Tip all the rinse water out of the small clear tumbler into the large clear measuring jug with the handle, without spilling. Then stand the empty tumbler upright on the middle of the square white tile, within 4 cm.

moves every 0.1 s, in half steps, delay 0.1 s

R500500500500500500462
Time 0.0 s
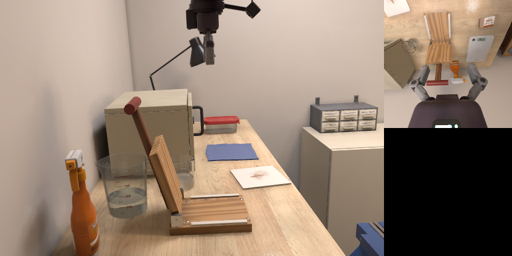C515 R508512425500600500499500400070e529464412

R498500503500506500500
R495500509501514503500
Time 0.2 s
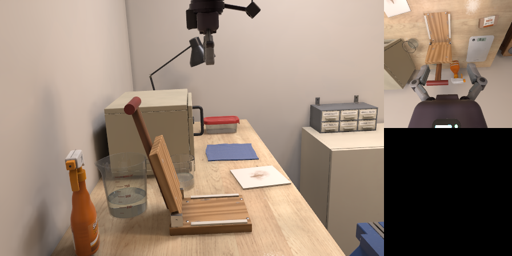C515 R508512426500600500497500400063e529464412

R491500518500530507500
R487500529501546510500
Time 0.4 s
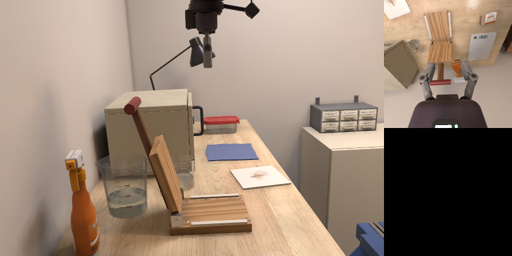C515 R507512427498600500491500400044e529464413

R480498540502562513500
R478498547501574517500
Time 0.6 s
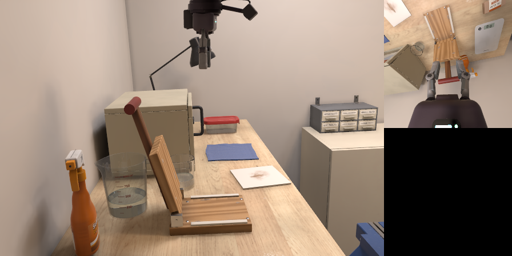C515 R505512432493600502465499406032e529464417

R478496550497580520500
R478496550496580521500
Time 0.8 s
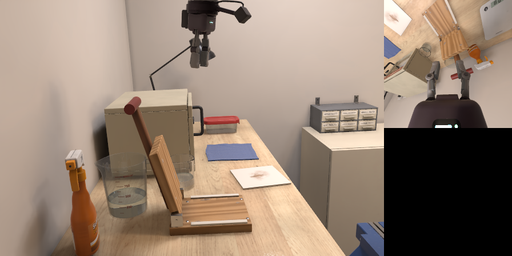C515 R502512437487599504439495421032e530464421

R480494551495580520500
R482494552492580521500
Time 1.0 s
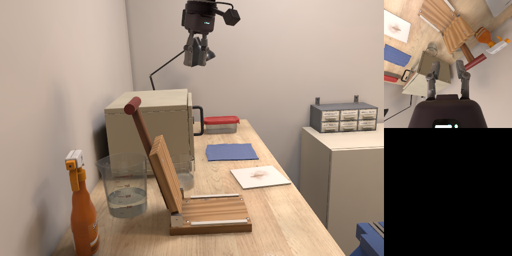C515 R500511443481598507419488443032e530464425

R481492554490580524500
R481492554487578525500
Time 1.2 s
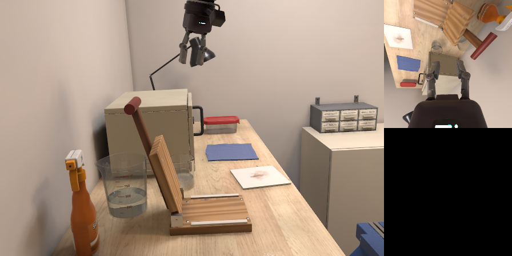C515 R498511449475596510407479470032e530464429

R484490553484578526500
R485490554484578526500
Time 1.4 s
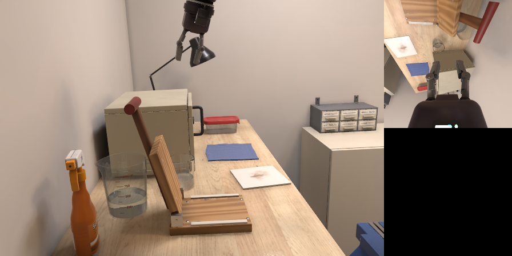C515 R496510455469594512405469500032e531464433

R487488555483576527500
R487488555480576528500
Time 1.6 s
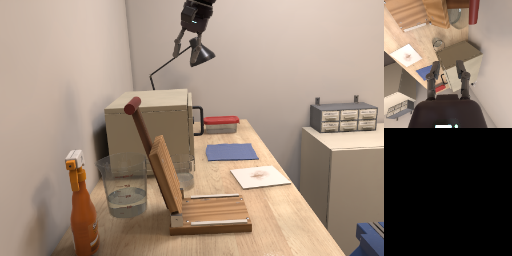C515 R495509459466593515410463522032e531464435

R490488555479576530500
R490486557477574530500
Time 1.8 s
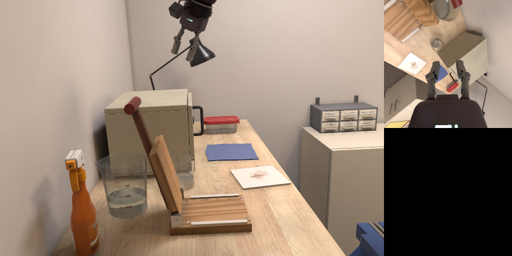C515 R494508465461590519424457549032e532464439

R492484559476572532500
R493484557475572534500
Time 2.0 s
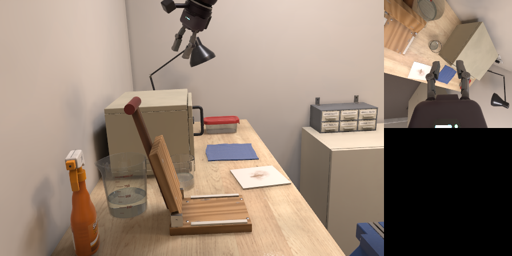C515 R493506473455586523453455576032e533464445

R493484557473570535500
R495484558472568534500
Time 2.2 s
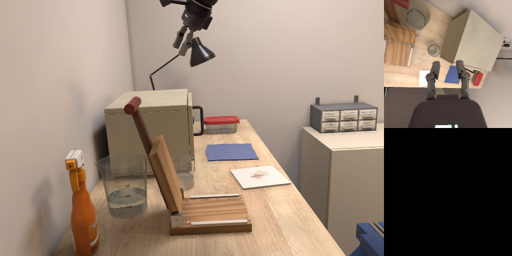C515 R492504480451583527481459589032e534464449

R498482557470568538500
R499482558469568539500
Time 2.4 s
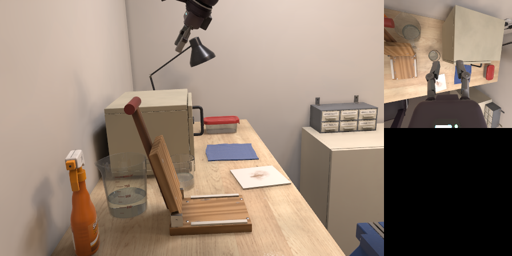C515 R492502486447579531510469595032e535464453

R501482555470562538500
R501484548475554534500
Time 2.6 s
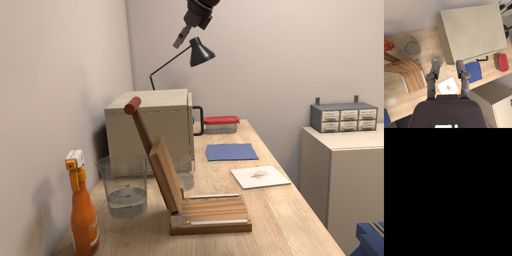C515 R492500492444575535536483592032e537464457

R501488536481540526500
R501492524487526518500
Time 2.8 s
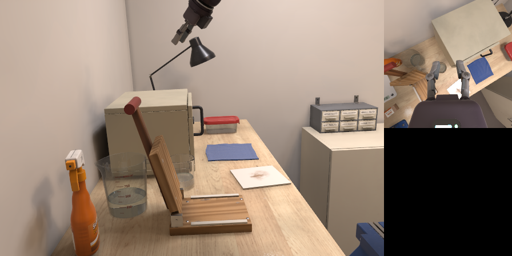C515 R492499497443572539551495586032e537464459

R502494513492514509500
R500496504498504503500
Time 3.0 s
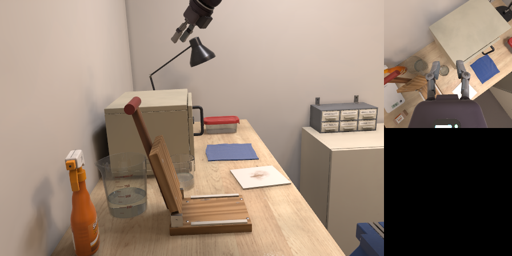C515 R492498498442571540556500583032e538464460

hold
hold
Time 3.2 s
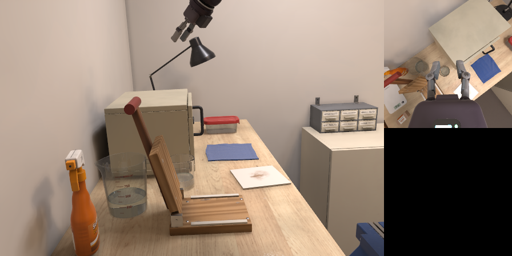C515 R492498498442571540557500583032e538463460

R498500499500500500500
R500502500
R500508500e501510498
R501516498e501518498
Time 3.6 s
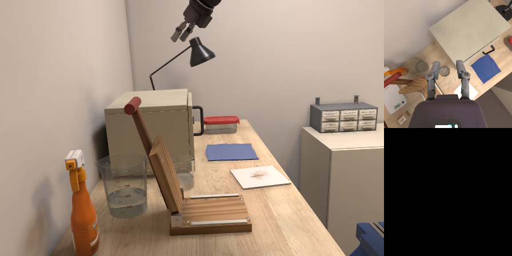C515 R492498498442571540557500582032e538464460

R500524500e501526498
R500532500e500534500
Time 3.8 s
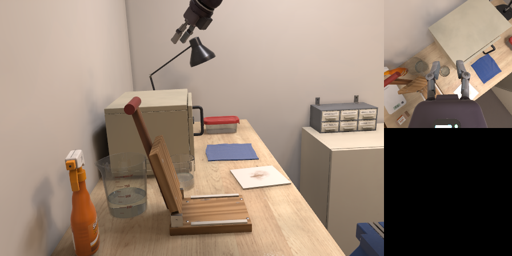C515 R492500498442571540557500582032e538465460

R500540500e500538500
R498546499e497542501
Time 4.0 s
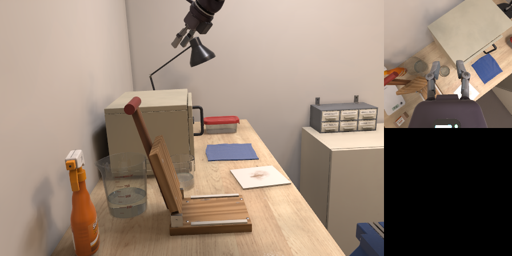C515 R492504498442571540557500582032e538471460

R498552499e496544502
R500556500e496544502
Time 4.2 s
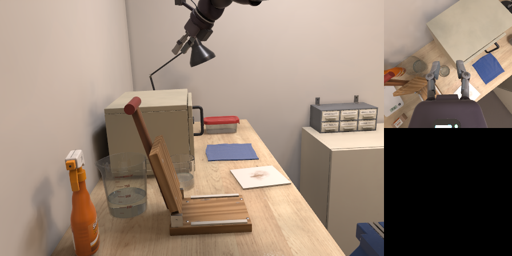C515 R492509498442571540557500583032e538476460

R500554500e498544503
R500552500e499544502
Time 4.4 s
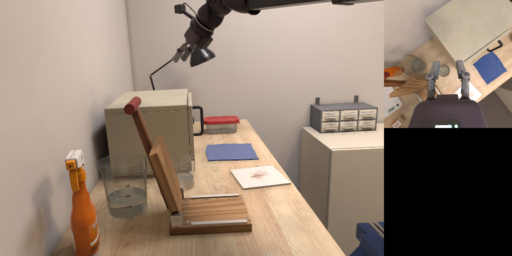C515 R492514498443572539556500583032e537479461

R500550500e500544500
R500552500e499544502
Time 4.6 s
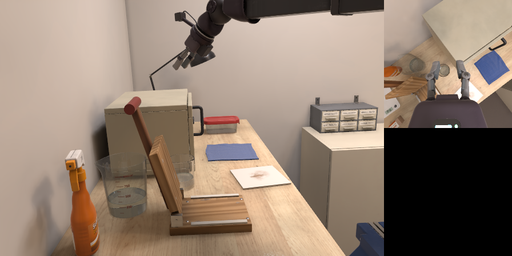C515 R492520498443572539556500583032e537486461

R500552500e499544502
R500552500e499544502
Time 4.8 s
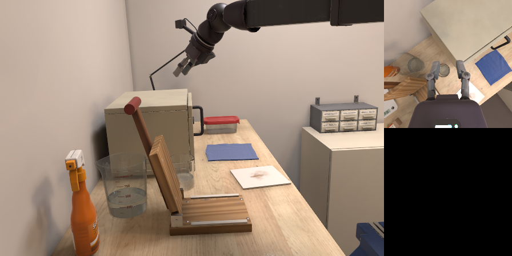C515 R492525498443572539556500583032e537491461

R500552500e499544502
R500552500e499544502
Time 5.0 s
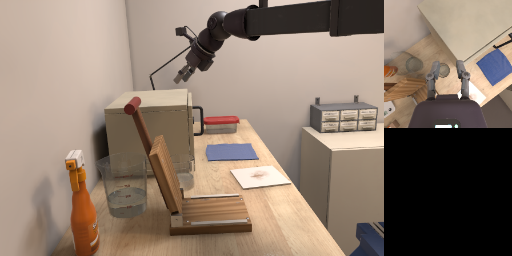C515 R492530498443572539557500583032e537496461

R500552500e499544502
R500552500e499544502
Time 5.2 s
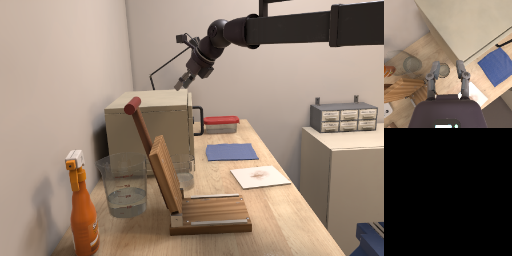C515 R492534498443572539557500583032e537499461

R500552500e499544502
R500550500e500544500
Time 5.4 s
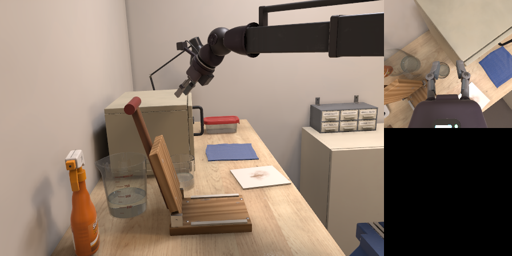C515 R492540498443572539557500583032e537506461

R500552500e499544502
R500552500e499544502
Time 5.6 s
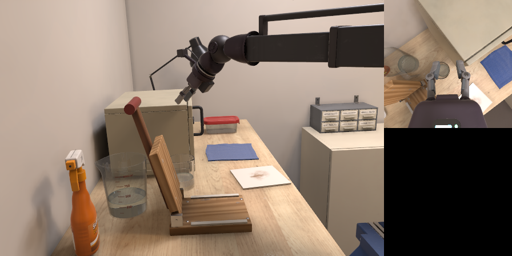C515 R492545498443572539557500582032e537511461

R500552500e499544502
R500550500e500544500
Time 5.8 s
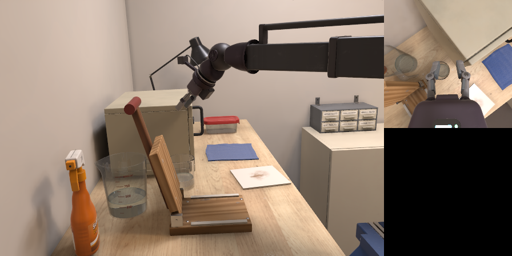C515 R492550498443572539557500582032e537516461

R500550500e500544500
R500550500e499544502
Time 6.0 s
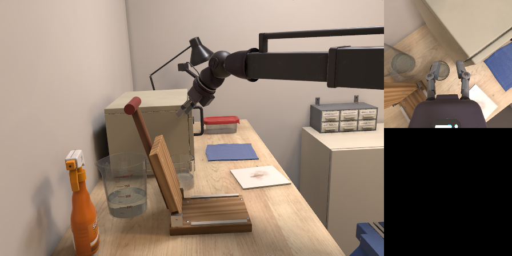C515 R492555498443572539557500582032e537521461

R500552500e499544502
R500550500e499544502
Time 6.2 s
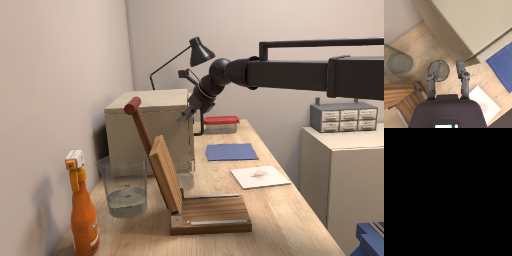C515 R492560498443572539557500582032e537526461

R500552500e499544502
R500552500e497544501
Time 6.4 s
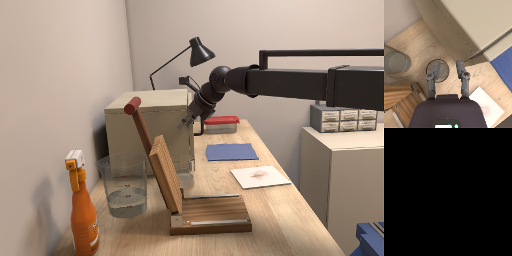C515 R492564498443572539557500582032e537528461

R500550500e500544500
R498544499e501544498
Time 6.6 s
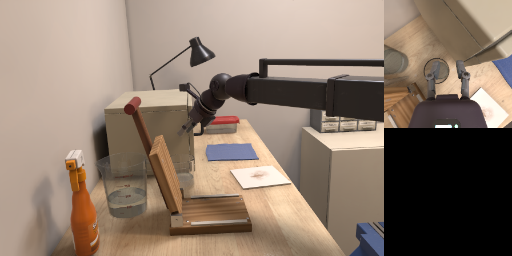C515 R492569498443572539557500582032e537534461

R500534500e504540498
R500524500e503528499
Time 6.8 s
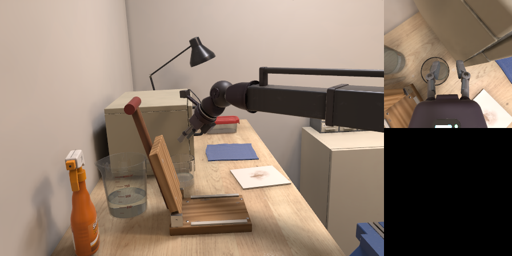C515 R492574498442571540557500582032e538541460

R500514500e500516500
hold
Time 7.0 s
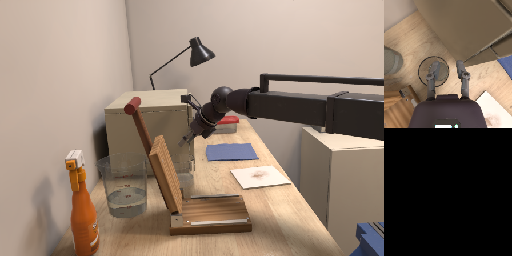C515 R492577498442571540557500582032e538542460

hold
hold
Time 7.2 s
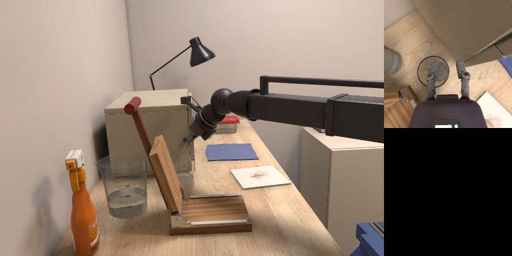C515 R492577498442571540557500582032e538543460

hold
R500504500
R500516500e500518500
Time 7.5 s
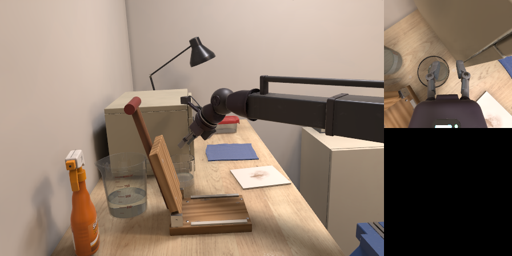C515 R492577498442571540557500582032e538543460

R500534500e500532500
R500546500e499542502
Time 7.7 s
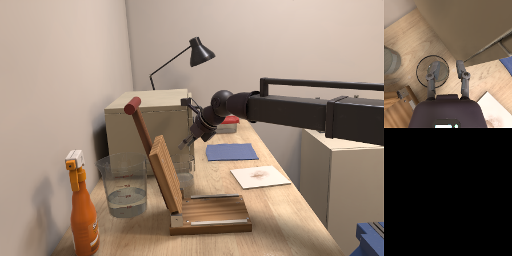C515 R492581498442571540557500582032e538546460

R500550500e499546502
R500544500e500544500
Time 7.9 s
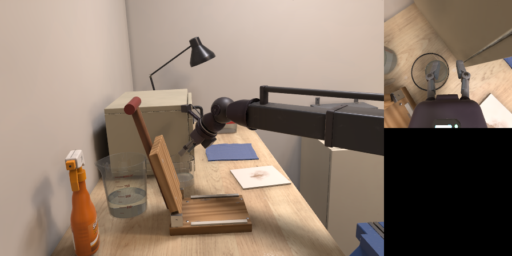C515 R492585498442571540557500583032e538549460

R500532500e501534498
R500514500e500516500
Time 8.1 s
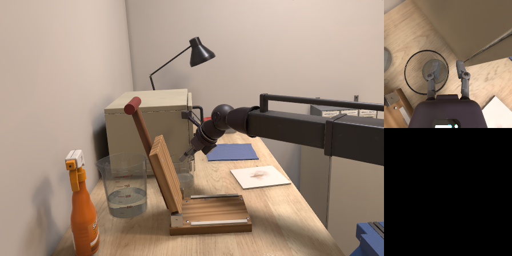C515 R492590498442571540557500582032e538555460

hold
hold
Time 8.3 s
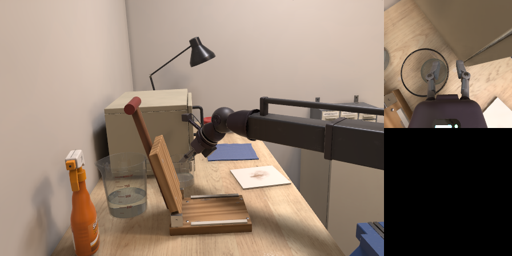C515 R492590498442571540557500582032e538556460

R500500500500500500468
hold
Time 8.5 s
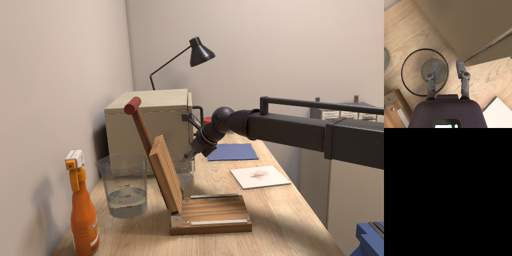C515 R492590498442571540557500582031e538555460

hold
hold
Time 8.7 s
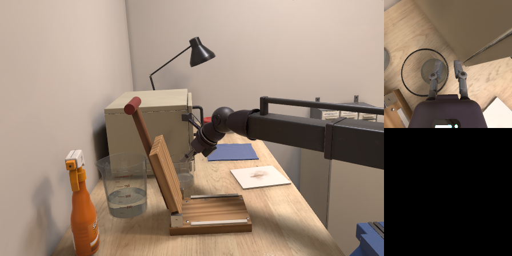C515 R492590498442571540557500583011e538555460

hold
hold
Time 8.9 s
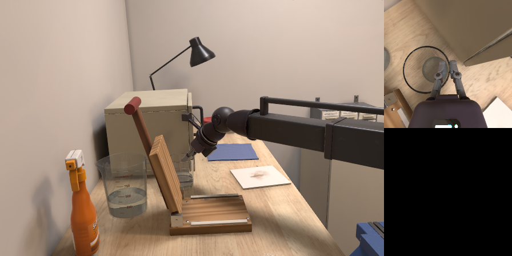C515 R492590498442571540557500582007e538555460

hold
hold
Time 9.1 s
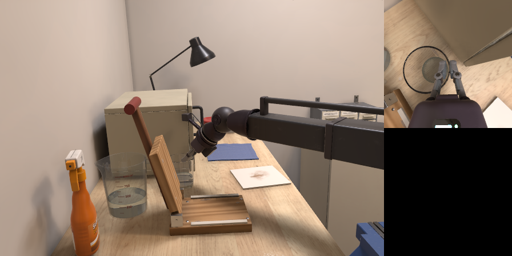C515 R492590498442571540557501582007e538556460

hold
hold
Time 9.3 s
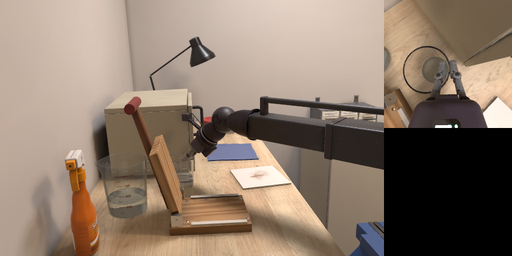C515 R492590498441571540557501582006e538556460

R500498500
R500490500e498490499
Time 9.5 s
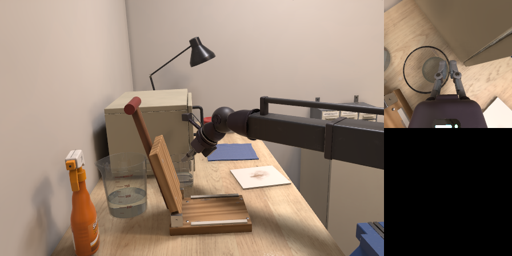C515 R492590498442571540556501583006e538555460

R500478500e498478499
R500466500e500466500
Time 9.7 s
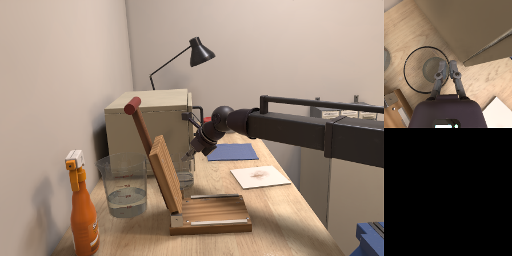C515 R492588498442571540556500583006e538553460

R500454500e503460499
R501444498e507456497
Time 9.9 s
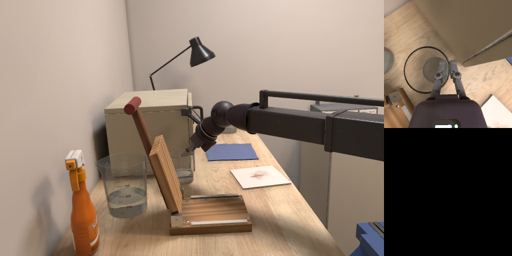C515 R492583498442571540557500582006e538549460

R501438498e508456495
R501444498e504456498
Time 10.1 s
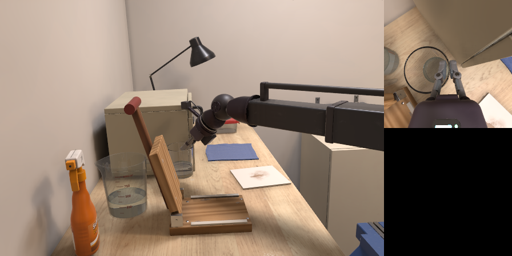C515 R492578498441569541557500582006e538544460

R500446500e503456499
R500448500e500456500
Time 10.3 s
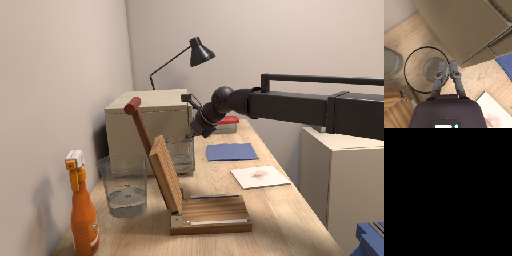C515 R492573498441569541557500582006e538539460

R500444500e503456499
R501446498e503456499
